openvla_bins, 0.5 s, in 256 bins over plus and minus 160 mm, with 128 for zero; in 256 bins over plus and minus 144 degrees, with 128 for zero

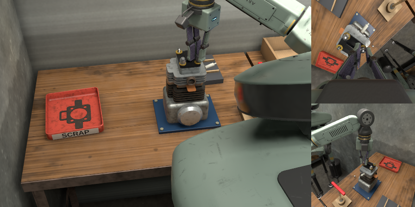R 114 -134 1052, 2 75 66, 72 45 -53, 13. Base. Camera 846, -2 -75 -66

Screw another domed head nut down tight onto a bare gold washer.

128 127 129 129 167 163 15 128 128 128
